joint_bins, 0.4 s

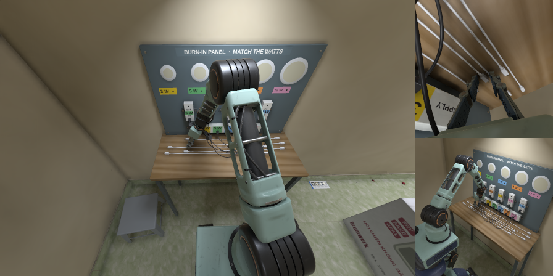R joints -14 47 0 96 37 29 -83, 580 227 26, 15 34 -93, -91 40 0, 32. Torso joints 306. Base. Camera 0 133 683, 69 -1 -72, -2 -100 0

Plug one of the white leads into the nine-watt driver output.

128 128 128 128 128 128 128 0 128 128 128 128
